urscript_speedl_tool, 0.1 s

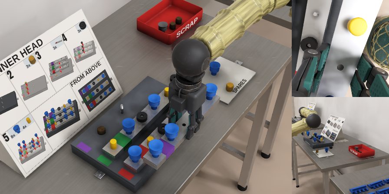R 100 889 800, -1 100 1, 80 1 -61, 44. Base. Camera 1871, 0 70 71, 100 0 0

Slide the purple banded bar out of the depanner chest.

speedl(in_tool([-0.006, 0.015, 0.247, 0.00, 0.00, 0.00]), a=5)
rq_move(185)
set_base([0.000, 0.000, 0.00])
